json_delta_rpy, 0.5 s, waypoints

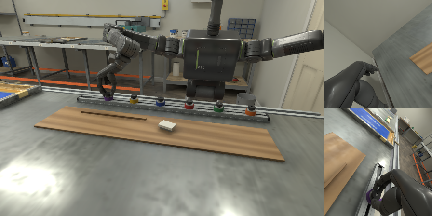R 474 -436 45, 1 0 -100, -8 -100 0, 19, tips 14 29 124, 24 63 125, 6 62 125, -10 41 58, -22 41 53. L 504 382 333, 0 0 -100, -100 0 0, 96, tips 15 12 123, 21 -106 124, 4 -106 125, -13 -107 122, -28 -104 102. Base. Camera 1186 -51 337, -89 -17 -42, -20 98 2

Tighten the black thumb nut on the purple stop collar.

{"right": {"position": {"x": -0.6, "y": 0.7, "z": 0.9}, "rotation": {"roll": 0.2, "pitch": 0.4, "yaw": -58.1}, "grip": 0.04, "thumb": {"thumb_x": 2.4, "thumb_y": 13.2, "thumb_z": -3.6}, "index": {"index_x": -0.6, "index_y": -6.7, "index_z": -1.9}, "middle": {"middle_x": -0.2, "middle_y": -6.5, "middle_z": -1.9}, "ring": {"ring_x": -1.0, "ring_y": 1.6, "ring_z": -2.2}, "little": {"little_x": 0.0, "little_y": 1.0, "little_z": -1.8}}, "left": {"position": {"x": -0.5, "y": -0.2, "z": 0.1}}}
